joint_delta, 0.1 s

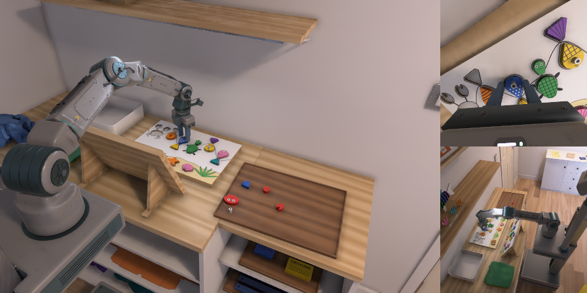R joints -16 73 -32 60 37 56 7, 725 18 46, 0 -1 -100, -39 -92 1, 42. Torso joints 611. Base. Camera -266 -629 861, 73 34 -59, 44 -90 2

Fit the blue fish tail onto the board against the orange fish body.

R500499500502500500500500 B500500500
